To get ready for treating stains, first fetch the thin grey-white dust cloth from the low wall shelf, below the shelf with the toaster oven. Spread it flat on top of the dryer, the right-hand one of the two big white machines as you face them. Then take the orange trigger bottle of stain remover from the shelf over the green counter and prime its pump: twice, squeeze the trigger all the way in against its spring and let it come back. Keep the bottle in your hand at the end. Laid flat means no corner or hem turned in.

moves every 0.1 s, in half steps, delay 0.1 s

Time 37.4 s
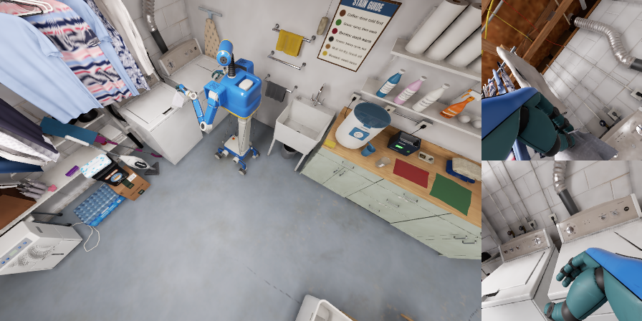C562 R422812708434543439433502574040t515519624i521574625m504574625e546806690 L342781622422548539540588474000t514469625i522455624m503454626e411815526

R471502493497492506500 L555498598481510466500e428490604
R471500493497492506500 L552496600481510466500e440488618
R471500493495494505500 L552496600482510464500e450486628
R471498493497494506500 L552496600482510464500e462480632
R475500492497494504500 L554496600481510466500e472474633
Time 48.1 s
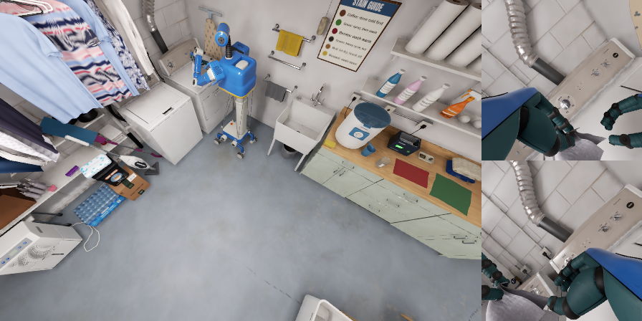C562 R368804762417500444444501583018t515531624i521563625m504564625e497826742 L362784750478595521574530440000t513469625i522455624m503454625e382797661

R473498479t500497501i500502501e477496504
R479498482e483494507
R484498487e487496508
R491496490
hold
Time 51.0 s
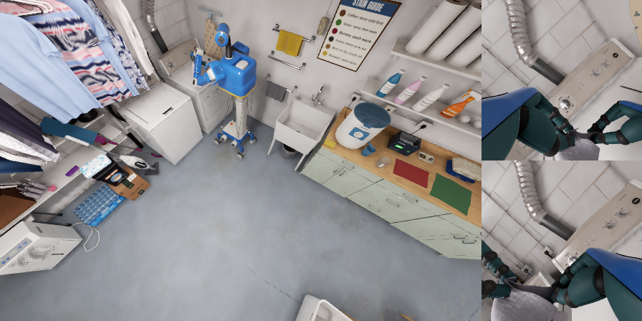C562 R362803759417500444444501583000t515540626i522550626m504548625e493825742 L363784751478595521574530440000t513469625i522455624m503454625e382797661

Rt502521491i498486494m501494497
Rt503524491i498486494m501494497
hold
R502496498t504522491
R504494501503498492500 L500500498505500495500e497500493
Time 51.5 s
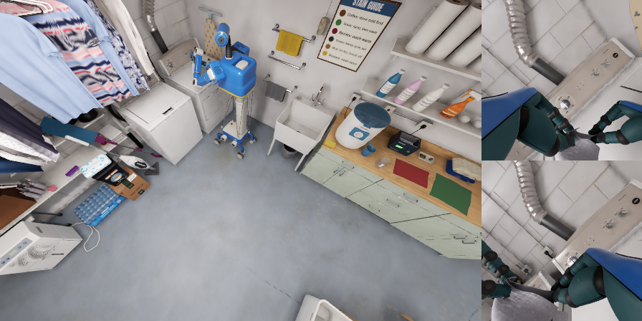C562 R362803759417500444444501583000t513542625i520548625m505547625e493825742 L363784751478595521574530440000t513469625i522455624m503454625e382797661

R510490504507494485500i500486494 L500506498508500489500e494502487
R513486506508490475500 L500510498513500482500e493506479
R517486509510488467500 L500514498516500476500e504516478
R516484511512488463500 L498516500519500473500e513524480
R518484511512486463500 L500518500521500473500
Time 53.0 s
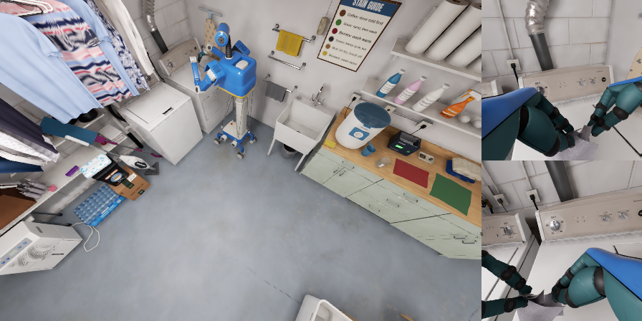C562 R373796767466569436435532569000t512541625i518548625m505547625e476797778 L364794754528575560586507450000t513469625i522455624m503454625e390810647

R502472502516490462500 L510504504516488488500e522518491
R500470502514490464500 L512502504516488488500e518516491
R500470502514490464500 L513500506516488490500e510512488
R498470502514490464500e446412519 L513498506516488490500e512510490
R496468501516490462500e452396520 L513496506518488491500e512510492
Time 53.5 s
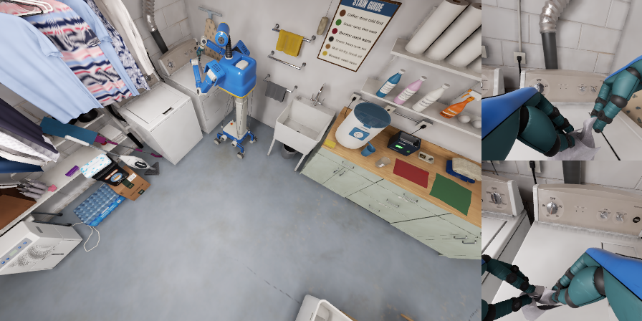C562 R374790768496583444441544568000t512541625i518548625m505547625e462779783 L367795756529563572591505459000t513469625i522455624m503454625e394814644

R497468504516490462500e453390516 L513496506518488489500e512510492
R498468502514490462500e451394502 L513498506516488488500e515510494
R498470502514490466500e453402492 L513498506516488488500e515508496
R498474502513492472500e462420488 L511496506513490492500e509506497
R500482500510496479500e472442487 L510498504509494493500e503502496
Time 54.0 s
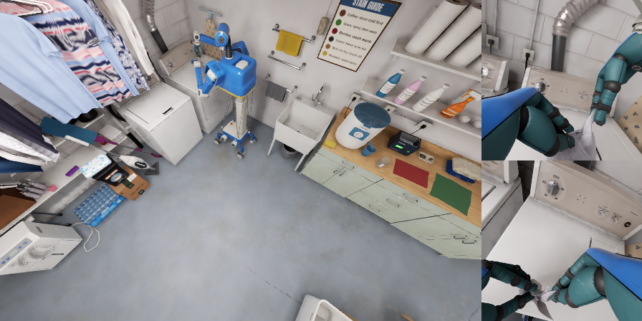C562 R374784770527585456451552570000t512541625i518548625m505547625e452754784 L369794759526550583595501469000t513469625i522455624m503454625e397816642

R500488498 L506496501505496497500
hold
hold
hold
hold
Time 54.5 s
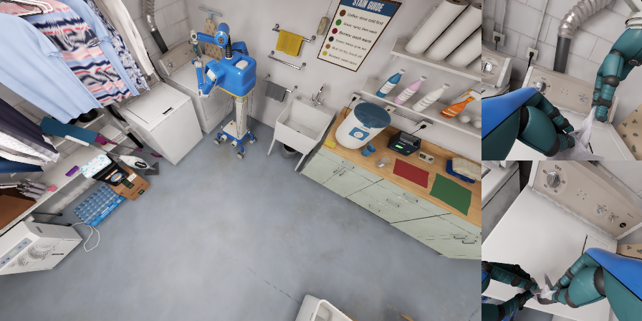C562 R374782770533585458453553571000t512541625i518548625m505547625e450750783 L370794760525547585596500472000t513469625i522455624m503454625e398816642

R502496498 L502498498
L504498499
hold
hold
hold
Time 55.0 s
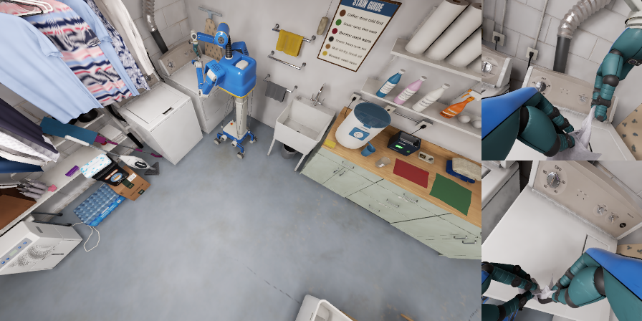C562 R374782770533585458453553571000t512541625i518548625m505547625e450750783 L370794760525547585596500472000t513469625i522455624m503454625e398816642

hold
R500498498503496492500 L502498498t504478493i498509496m501505497
R499498496508492487500e476474484 Lt503488496i499496501m501495499
R497498493513490480500 Lt502501499i499482502m500483500
R497498493516488474500e457454465 Lt501508500i498477502m500479500e498500500
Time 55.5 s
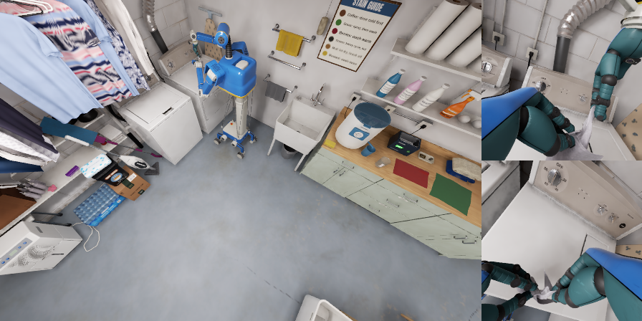C562 R374782770539584462454553571000t512541625i518548625m505547625e447747781 L371794760525547585596500472001t514467624i523453625m504450625e398817642

R497498493517486468500e449450453 Lt501512501i499482499m501485500
R497496493517486470500 Li499487499m501490500
R499498494516488476500e461468457 L498502488t500503500i499494500
R499498496513492482500 L496512477
L492522460
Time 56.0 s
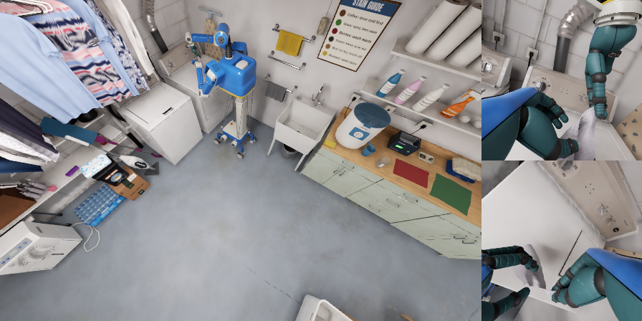C562 R374782770561576479459553574000t512541625i518548625m505547625e437737771 L370795759525547585596500472032t515477625i521430625m504430625e398816640

R503498496503498496500 L490530450
L487530445
L489532445
L489532445
L487532443e502506438
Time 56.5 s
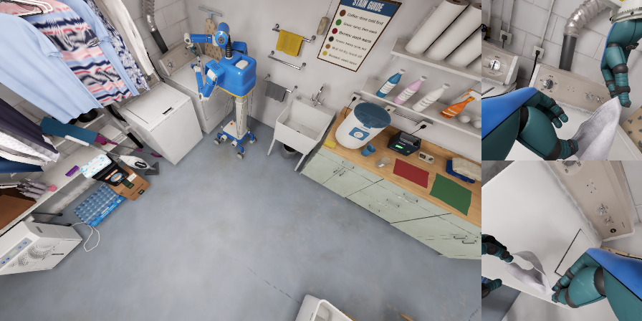C562 R374782770564575481459553574000t512541625i518548625m505547625e436737770 L367803746525547585596500472032t515477624i521429625m504430625e401819625

L487532443
L488532447
L491526456
R504498501 L493518468
L499508482
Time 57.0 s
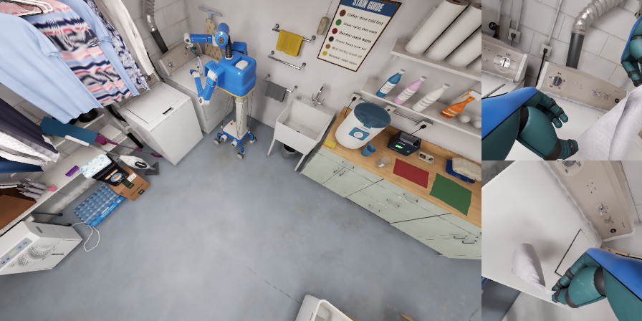C562 R373782770564575481459553574000t512541625i518548625m505547625e436738770 L364811734525547585596500472032t515477624i521429625m504430625e403820612

L501502494
hold
hold
hold
hold
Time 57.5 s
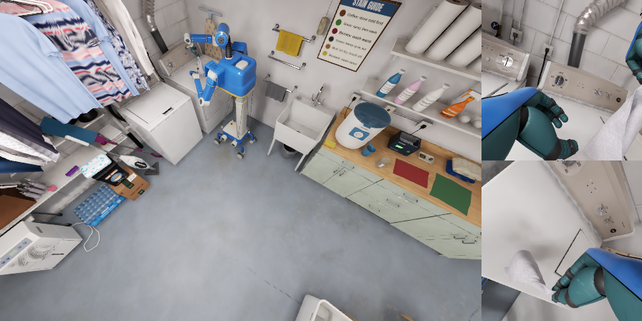C562 R373782770564575481459553574000t512541625i518548625m505547625e436738770 L363812732525547585596500472032t515477624i521429625m504430625e403820611

R506496499 L504496501
hold
hold
hold
hold
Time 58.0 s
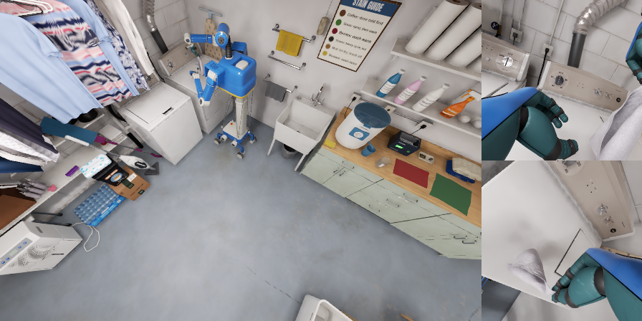C562 R374782770564575481459553574000t512541625i518548625m505547625e436738770 L363812733525547585596500472032t515477624i521429625m504430625e403820611

hold
hold
hold
hold
hold
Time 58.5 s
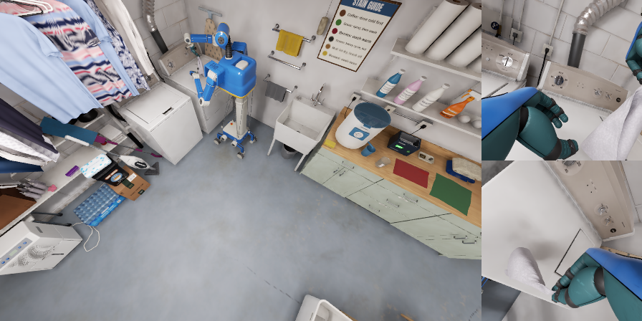C562 R374782770564575481459553574000t512541625i518548625m505547625e436738770 L363812733525547585596500472032t515477624i521429625m504430625e403820611

hold
hold
hold
hold
hold
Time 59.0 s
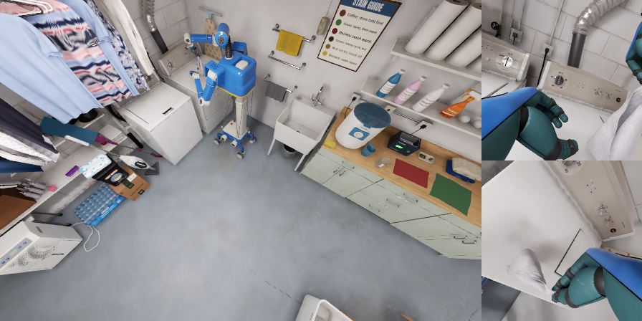C562 R374782770564575481459553574000t512541625i518548625m505547625e436738770 L363812733525547585596500472032t515477624i521429625m504430625e403820611

hold
hold
hold
hold
hold
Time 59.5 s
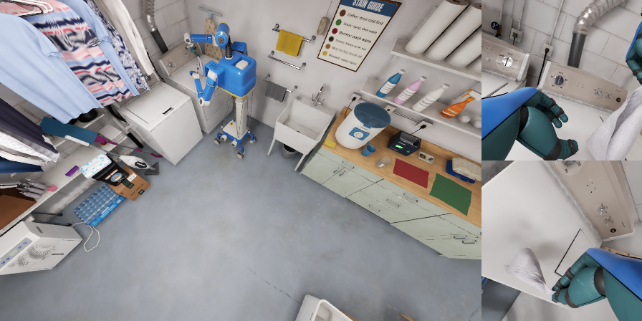C562 R374782770564575481459553574000t512541625i518548625m505547625e436738770 L363812733525547585596500472032t515477624i521429625m504430625e403820611

hold
hold
hold
hold
hold
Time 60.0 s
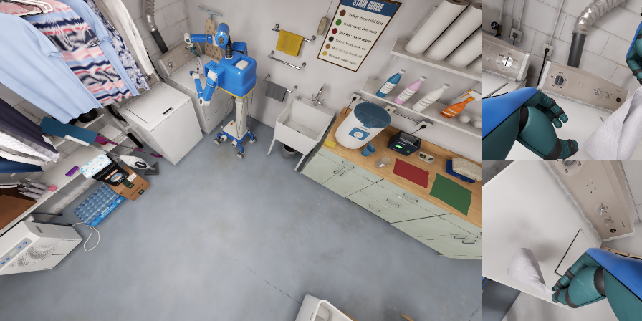C562 R374782770564575481459553574000t512541625i518548625m505547625e436738770 L363812733525547585596500472032t515477624i521429625m504430625e403820611

hold
hold
hold
hold
hold
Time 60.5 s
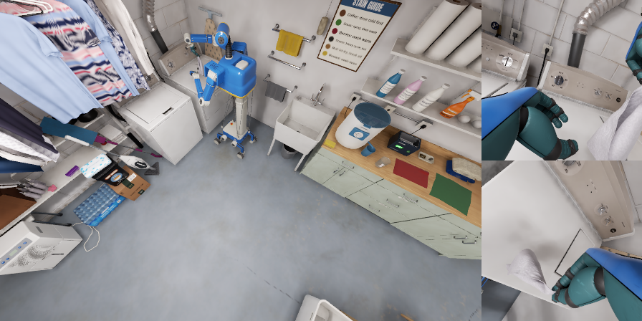C562 R374782770564575481459553574000t512541625i518548625m505547625e436738770 L363812733525547585596500472032t515477624i521429625m504430625e403820611

hold
hold
hold
hold
hold
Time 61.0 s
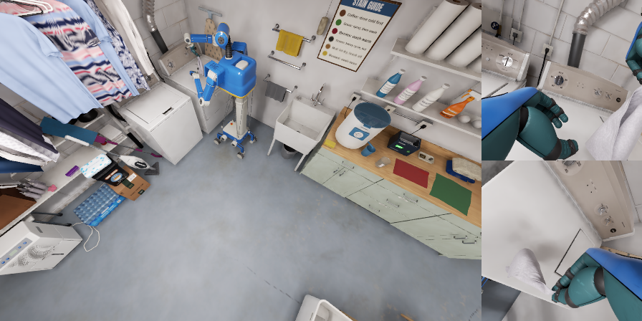C562 R374782770564575481459553574000t512541625i518548625m505547625e436738770 L363812733525547585596500472032t515477624i521429625m504430625e403820611

hold
hold
hold
hold
hold
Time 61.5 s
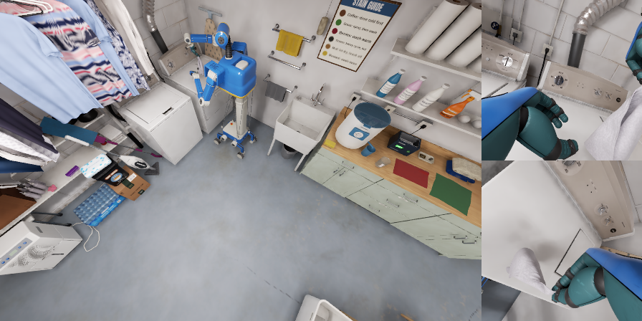C562 R374782770564575481459553574000t512541625i518548625m505547625e436738770 L363812733525547585596500472032t515477624i521429625m504430625e403820611

hold
hold
hold
hold
hold
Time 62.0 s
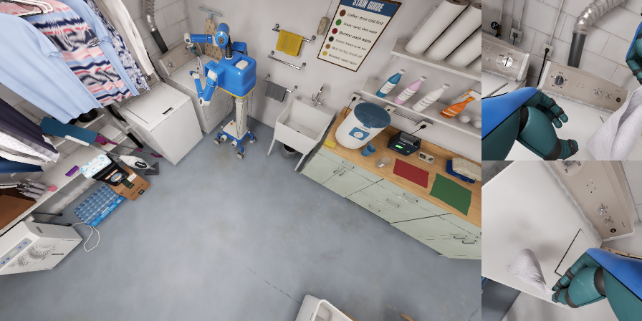C562 R374782770564575481459553574000t512541625i518548625m505547625e436738770 L363812733525547585596500472032t515477624i521429625m504430625e403820611

hold
hold
hold
hold
hold
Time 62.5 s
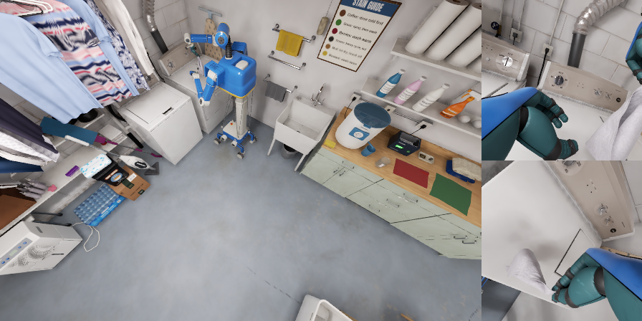C562 R374782770564575481459553574000t512541625i518548625m505547625e436738770 L363812733525547585596500472032t515477624i521429625m504430625e403820611

hold
hold
hold
hold
hold
R504498501503498494500e488490486
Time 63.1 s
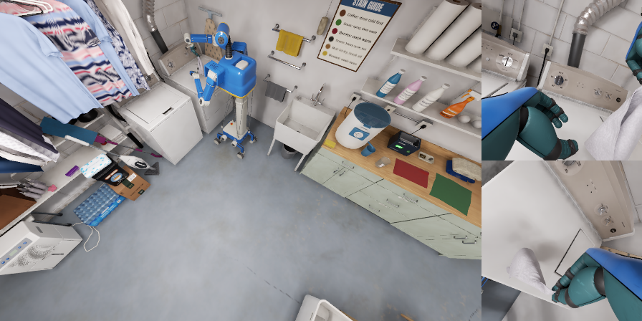C562 R374782770564575481459553574000t512541625i518548625m505547625e436738770 L363812733525547585596500472032t515477624i521429625m504430625e403820611

R504498501508496487500e480484472
R504496501516494478500
R504496499521492473500e459486441
R504498501523490469500e455484428
R504496503525488470500
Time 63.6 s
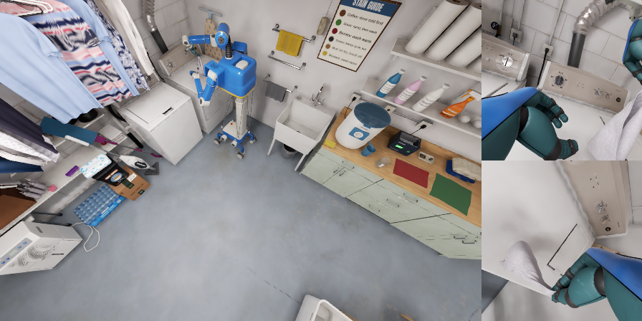C562 R375782771577563494465550579000t512541625i518548625m505547625e429734759 L363812733525547585596500472032t515477624i521429625m504430625e403820611

R504496503520490475500e466500434
R506496501515494482500
R506496501508498491500
R506498501
hold
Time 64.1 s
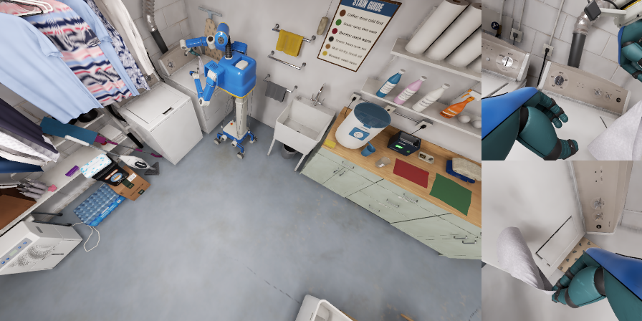C562 R375781772585552504468546583000t512541625i518548625m505547625e425734749 L363812732525547585596500472032t515477624i521429625m504430625e403819611

hold
hold
hold
hold
hold
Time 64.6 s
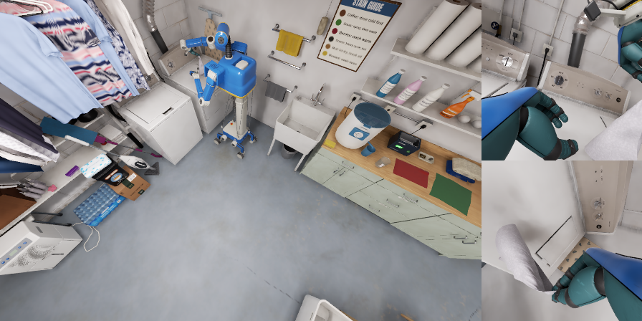C562 R375781772585552504468546583000t512541625i518548625m505547625e425734749 L363812732525547585596500472032t515477624i521429625m504430625e403819611

hold
hold
hold
hold
hold
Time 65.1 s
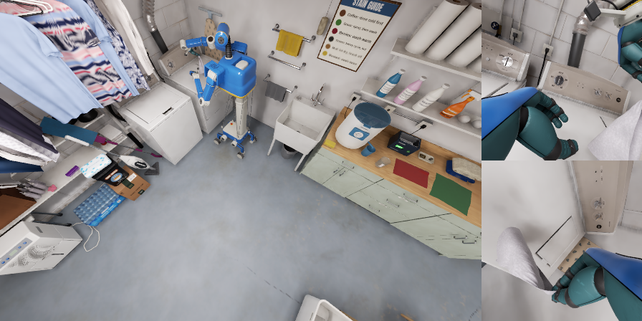C562 R375781772585552504468546583000t512541625i518548625m505547625e425734749 L363812732525547585596500472032t515477624i521429625m504430625e403819611

hold
hold
hold
hold
hold
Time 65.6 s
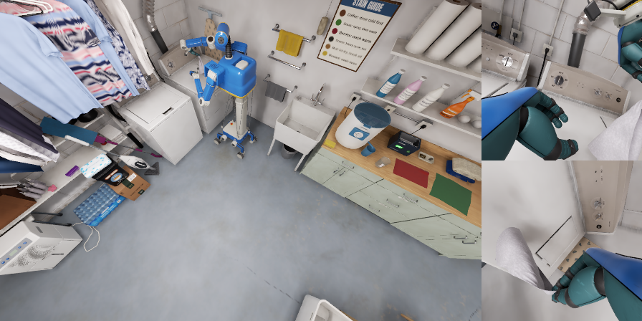C562 R375781772585552504468546583000t512541625i518548625m505547625e425734749 L363812732525547585596500472032t515477624i521429625m504430625e403819611

hold
hold
hold
hold
hold
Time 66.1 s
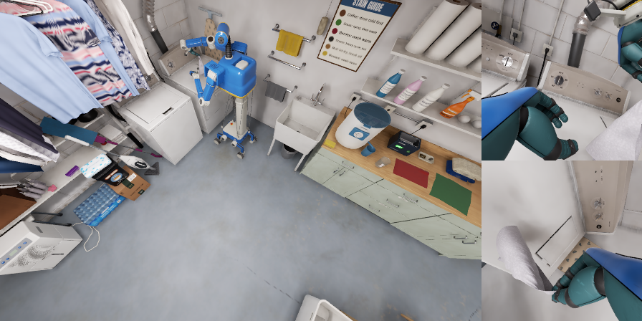C562 R375781772585552504468546583000t512541625i518548625m505547625e425734749 L363812732525547585596500472032t515477624i521429625m504430625e403819611

hold
hold
hold
hold
hold
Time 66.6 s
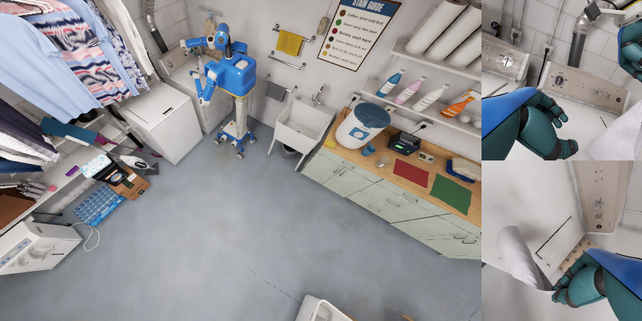C562 R375781772585552504468546583000t512541625i518548625m505547625e425734749 L363812732525547585596500472032t515477624i521429625m504430625e403819611

hold
hold
hold
hold
hold
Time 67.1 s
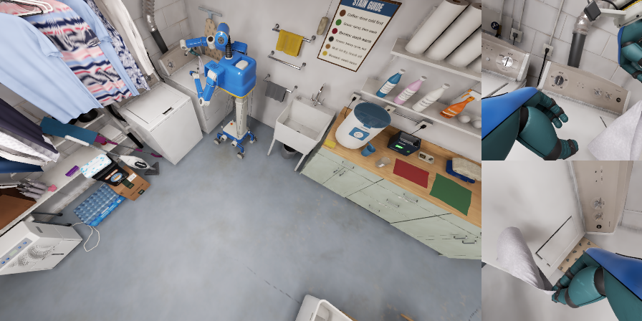C562 R375781772585552504468546583000t512541625i518548625m505547625e425734749 L363812732525547585596500472032t515477624i521429625m504430625e403819611

hold
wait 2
R506496501499502506500
R506494501498508514500e511480518
R508492503496514522500
R510494504495518528500e526460537
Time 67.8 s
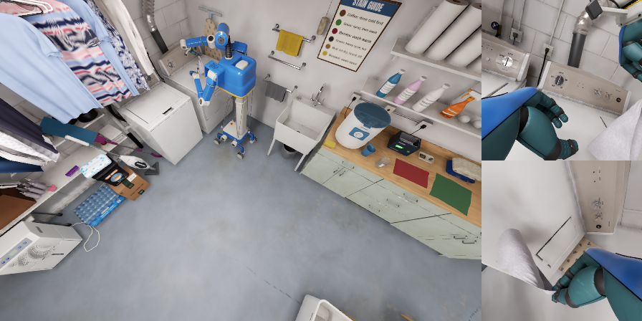C562 R375781772582557501468545583000t512541625i518548625m505547625e427731753 L363812732525547585596500472032t515477624i521429625m504430625e403819611

R510494504495518532500e532454542
R510492504495520532500
R510492504495520532500 L504496501
R508494503495520532500
R508494503495520532500
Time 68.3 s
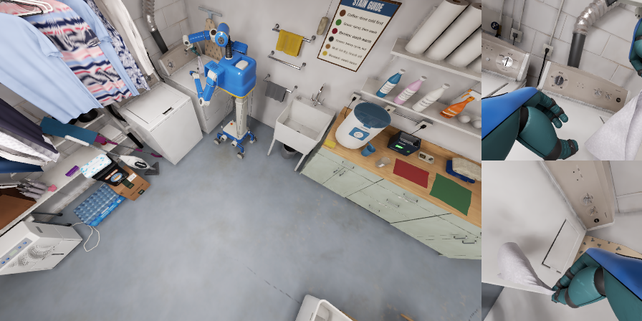C562 R375781772563576487470540587000t512541625i518548625m505547625e436721765 L363811732525547585596500472032t515477624i521429625m504430625e403820611

R508494503495520532500
R510494502495520532500
R510494502495520532500
R510494502495520532500
R508496501495520532500
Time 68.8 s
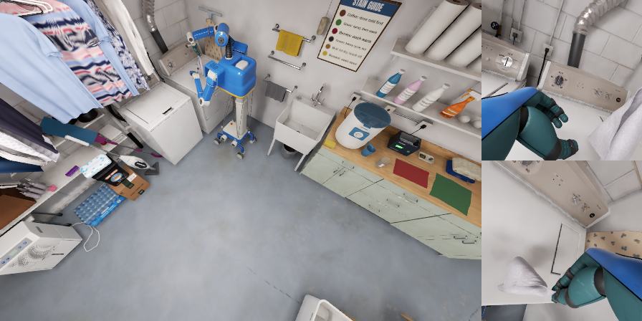C562 R375781772537589474475536590000t512541625i518548625m505547625e448717776 L364812733525547585596500472032t515477624i521429625m504430625e403820611

R508498501495520532500
R508496501495520532500e547504536
R508496501496516526500e539508531
R508496499497512518500
R504498499498506510500
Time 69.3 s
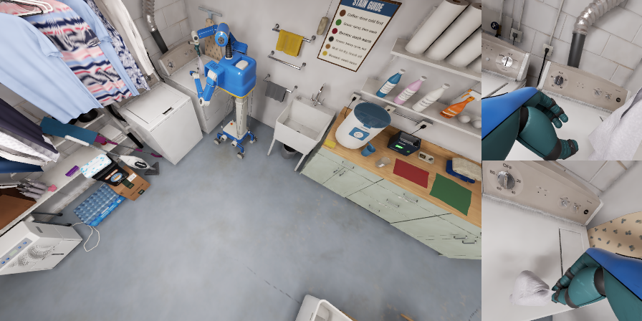C562 R376781772512594467480535592000t512540625i518548625m505547625e457717783 L364811733525547585596500472032t515477624i521429625m504430625e403820611

R502498498
hold
hold
hold
hold
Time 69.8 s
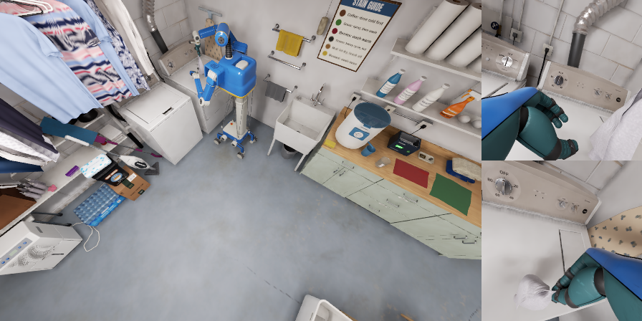C562 R376781772507594466481535592000t512540625i518548625m505547625e459717784 L364812733525547585596500472032t515477624i521429625m504430625e403819611

hold
hold
hold
hold
hold
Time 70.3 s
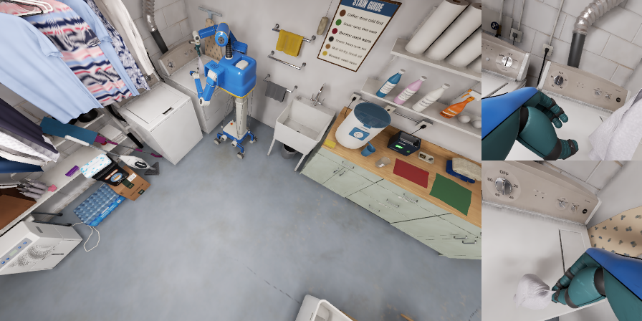C562 R376781772507594466481535592000t512540625i518548625m505547625e459717784 L364812733525547585596500472032t515477624i521429625m504430625e403819611

hold
hold
hold
hold
hold
